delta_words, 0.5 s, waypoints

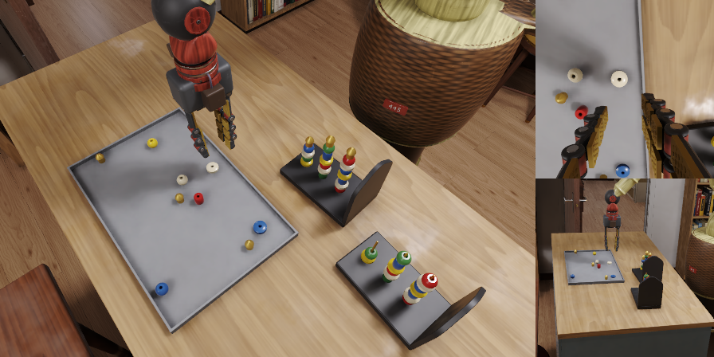R -105 549 451, 2 100 0, 80 -2 60, 39. Base. Camera 668, 0 83 55, 100 0 0

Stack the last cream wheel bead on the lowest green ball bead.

R left 22 down 40 away 16 cw 1 tipleft 1 B500499500
